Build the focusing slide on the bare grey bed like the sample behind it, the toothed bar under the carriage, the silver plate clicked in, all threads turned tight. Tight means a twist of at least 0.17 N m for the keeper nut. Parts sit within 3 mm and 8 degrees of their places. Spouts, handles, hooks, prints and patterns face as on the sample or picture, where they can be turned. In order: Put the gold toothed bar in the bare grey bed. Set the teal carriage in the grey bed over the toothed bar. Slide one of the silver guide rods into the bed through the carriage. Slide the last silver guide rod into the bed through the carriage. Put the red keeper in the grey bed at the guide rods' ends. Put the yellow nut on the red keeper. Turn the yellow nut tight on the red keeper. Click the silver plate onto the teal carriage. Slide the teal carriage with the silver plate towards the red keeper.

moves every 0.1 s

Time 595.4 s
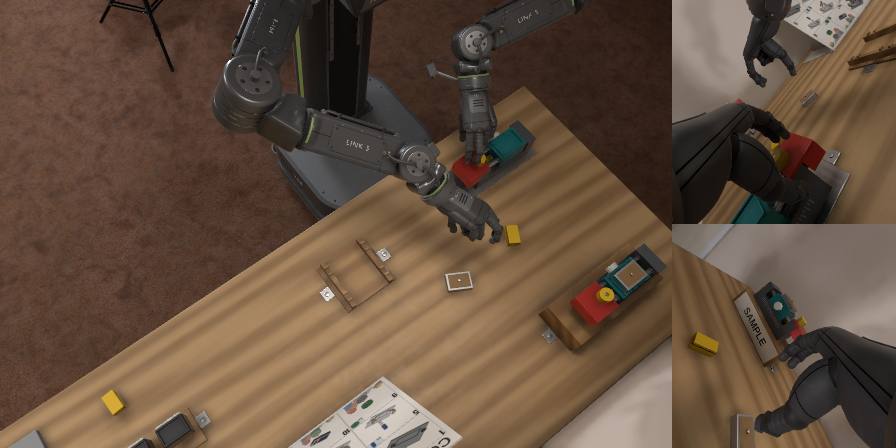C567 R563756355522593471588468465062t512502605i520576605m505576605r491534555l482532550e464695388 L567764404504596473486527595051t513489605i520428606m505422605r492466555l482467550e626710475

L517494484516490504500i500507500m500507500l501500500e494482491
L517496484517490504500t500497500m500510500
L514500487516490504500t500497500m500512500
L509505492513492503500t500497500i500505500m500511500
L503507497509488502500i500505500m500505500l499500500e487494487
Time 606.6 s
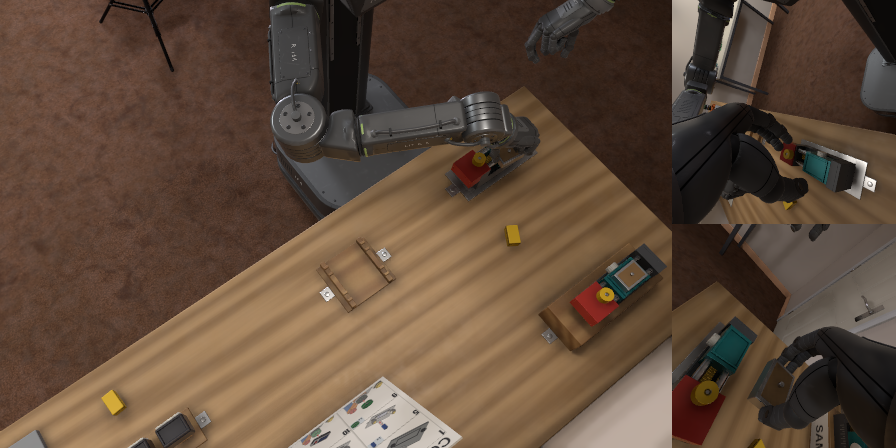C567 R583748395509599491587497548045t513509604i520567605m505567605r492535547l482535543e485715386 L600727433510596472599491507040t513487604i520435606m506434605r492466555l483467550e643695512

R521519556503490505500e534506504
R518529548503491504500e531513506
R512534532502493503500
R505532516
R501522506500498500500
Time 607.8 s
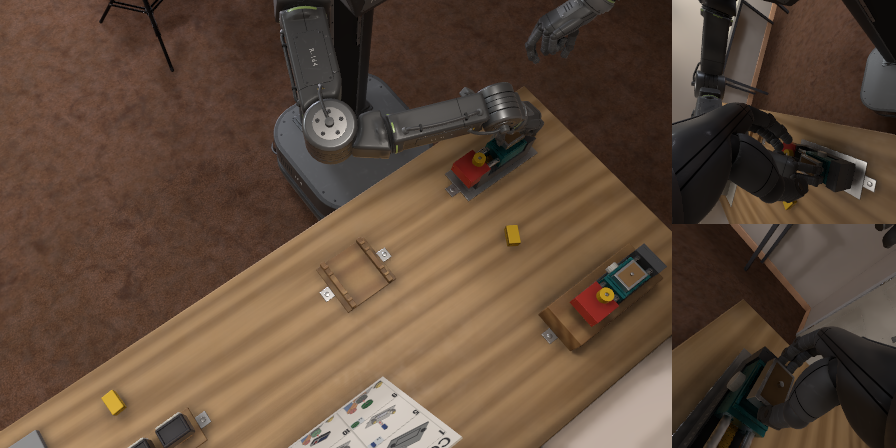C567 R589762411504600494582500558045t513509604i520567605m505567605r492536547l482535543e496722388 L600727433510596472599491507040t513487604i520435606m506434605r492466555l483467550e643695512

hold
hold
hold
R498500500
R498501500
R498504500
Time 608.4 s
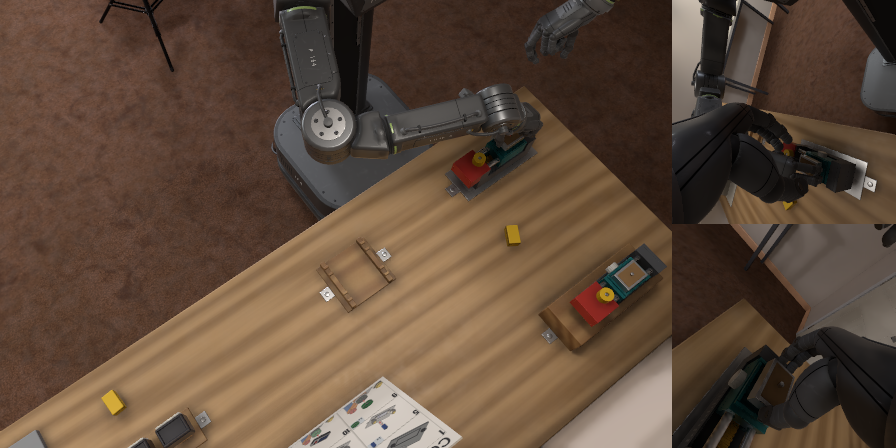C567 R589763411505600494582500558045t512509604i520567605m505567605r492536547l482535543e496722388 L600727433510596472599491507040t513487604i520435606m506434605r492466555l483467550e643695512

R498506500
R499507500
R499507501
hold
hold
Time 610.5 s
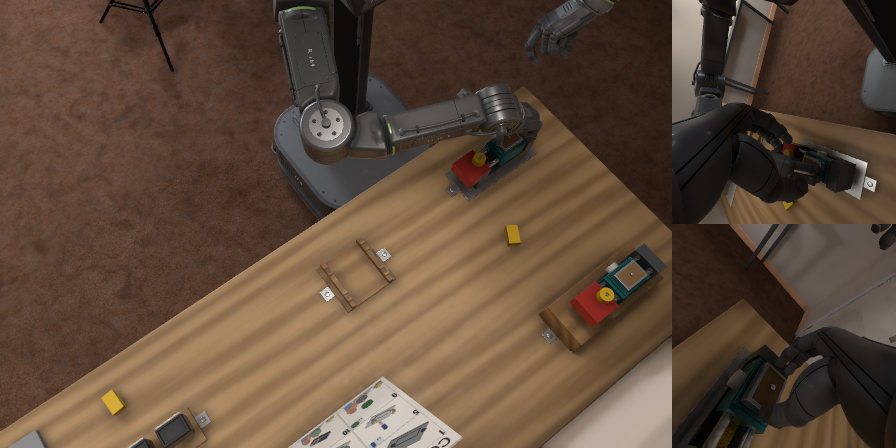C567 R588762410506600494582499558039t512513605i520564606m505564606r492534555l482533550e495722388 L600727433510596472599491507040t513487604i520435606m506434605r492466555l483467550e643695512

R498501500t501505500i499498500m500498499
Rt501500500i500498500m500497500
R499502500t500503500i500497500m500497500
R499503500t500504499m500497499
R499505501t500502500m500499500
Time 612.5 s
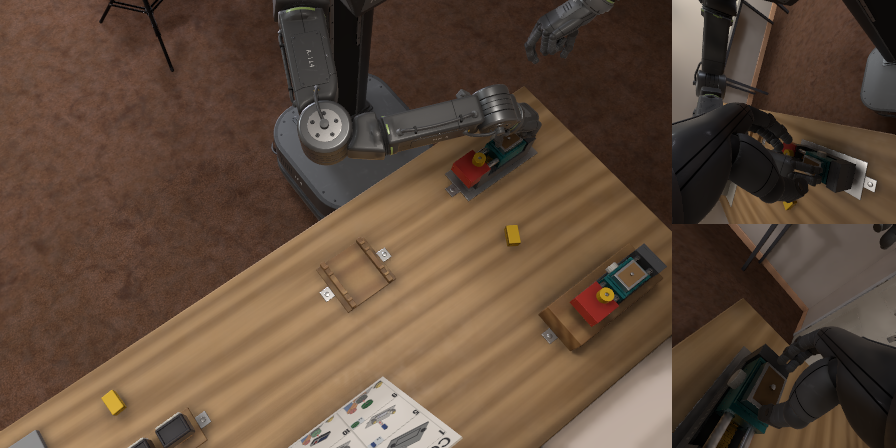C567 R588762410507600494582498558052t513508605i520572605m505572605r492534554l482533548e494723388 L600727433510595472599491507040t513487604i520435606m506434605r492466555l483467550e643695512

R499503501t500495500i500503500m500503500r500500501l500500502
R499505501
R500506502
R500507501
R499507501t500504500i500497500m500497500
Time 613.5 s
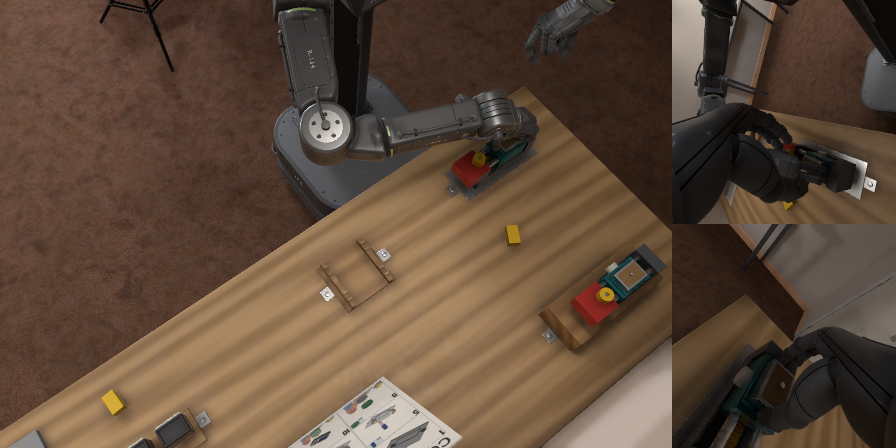C567 R589766410506600494582498558048t512507605i520567605m505567605r492534555l482533550e495724388 L600727433510596472599491507040t513487604i520435606m506434605r492466555l483467550e643695512

R493500496t501506500i500499500m500499500
R490500494t501514499i500498500m500497499r500500498l500500498
R490499494t501518498i500495499m500493498l501500498
R493497496t500515498i499493499r500500497
R496496498t500515498i499490499m500490498l501500498
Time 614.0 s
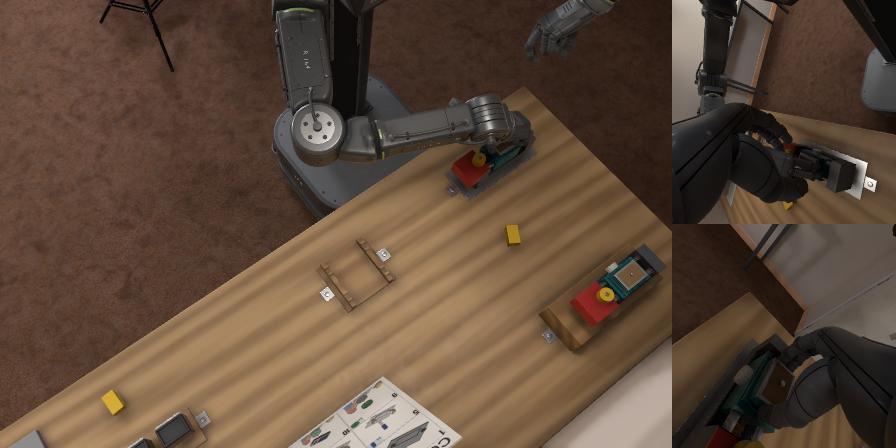C567 R585766408506600494582498558046t513510604i520568605m505568605r492534553l483533548e491724388 L600727433510596472599491507040t513487604i520435606m506434605r492466555l483467550e643695512

Rr500500498
R499496501r499500498l500500498 L499499501
Rr499500498l500500498
hold
Rr500500498l500500498
Rt500512499i500494500m500494499
R499499501t500504500i500498500m500498500r500501500l501500500
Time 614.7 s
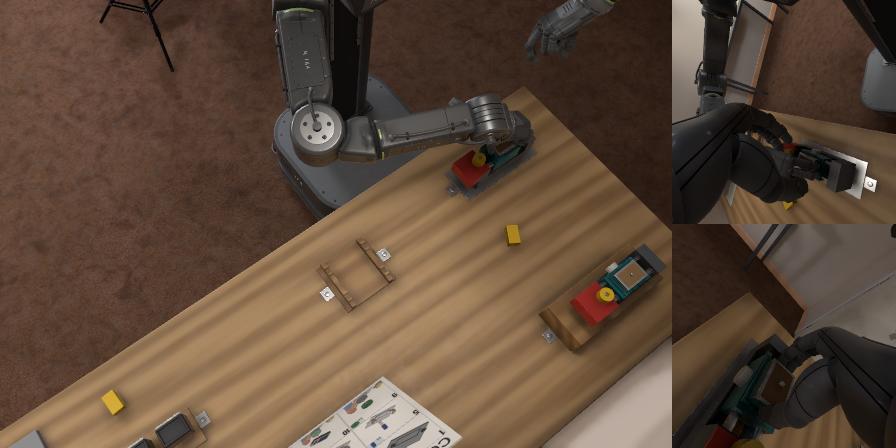C567 R585766408506600494582498558046t513510605i520568605m506568605r492534549l482533545e491724388 L600727433510596472599491507040t513487604i520435606m506434605r492466555l483467550e643695512

R499501501t500499500i500501500m500501500r500500501l500500501
Rt500499500i500501500m500501500
R499499501t500498500i500502500m500502500
Rt500498500i500503500m500502500
R499496501t500495500i500506500m500506500r500500501l501500501
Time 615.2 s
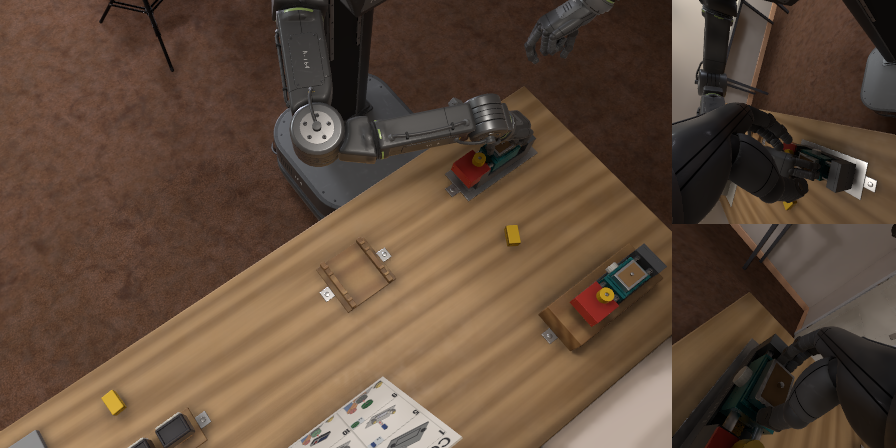C567 R585766408507600494582498558051t513507605i520570606m506570606r492534550l482533546e491724388 L600727433510595472599491507040t513487604i520435606m506434605r492466555l483467550e642695512

R499487501t500496500r500500503l500500502
R498476501t500498500i500503500m500503500r500500503l500500503
R492467504499500497500t500499500i500502500m500502500r500501503l500500503
R484462508498500494500r500500503
R472461515497500491500r500500502e467484495
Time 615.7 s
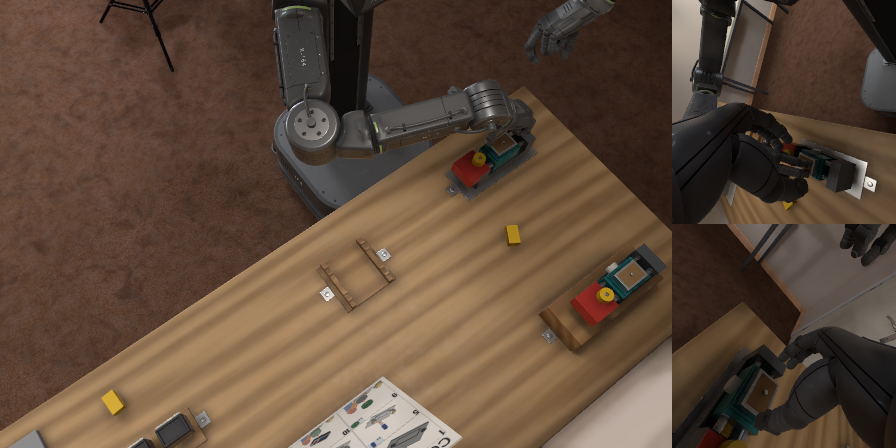C567 R583756409510599493582496557060t513503605i520576606m506575606r492534554l482533549e488720387 L600727433510596472599492507040t513487604i520435606m506434605r492466555l483467550e642695512

R463462519497500490500l500500501
R463469520497500490500
R468476517498500492500
R480487511
R491494505500499498500
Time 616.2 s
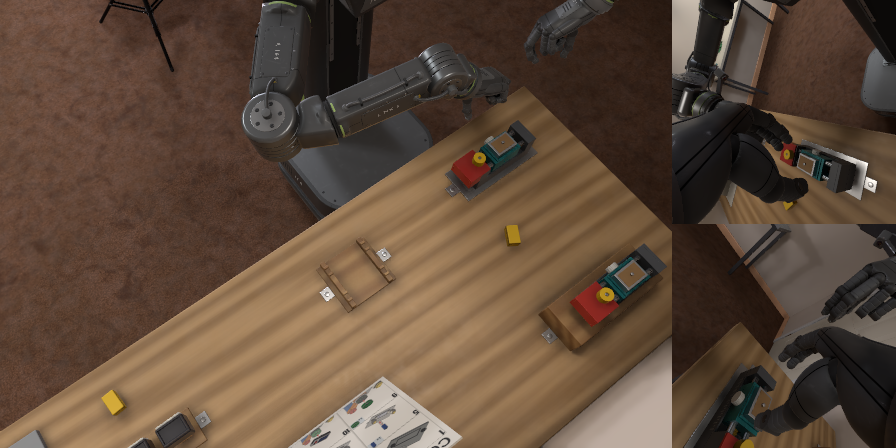C567 R570743416523597488581488558061t513503605i520576606m506576606r492534555l482533550e473715386 L600727433510595472599491507040t513487604i520435606m506434605r492466555l483467550e642695512

R498499502
hold
hold
hold
hold
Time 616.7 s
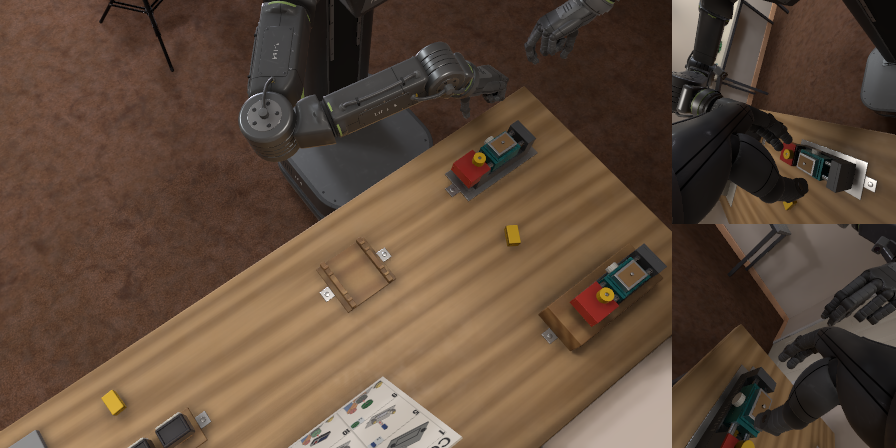C567 R570743417523597489580488558061t513503605i520576606m506576606r492534555l482533550e472715386 L600727433510596472599491507040t513487604i520435606m506434605r492466555l483467550e642695512

hold
hold
hold
hold
hold
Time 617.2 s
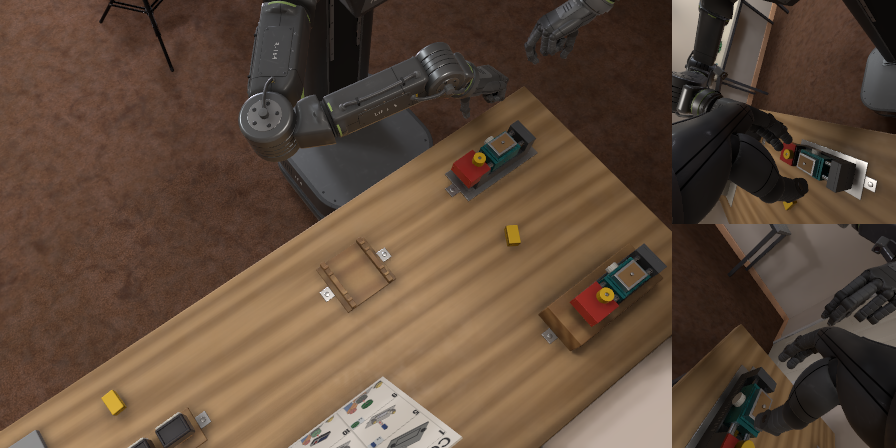C567 R570743417523597489580488558061t513503605i520576606m506576606r492534555l482533550e472715386 L600727433510596472599491507040t513487604i520435606m506434605r492466555l483467550e642695512

done
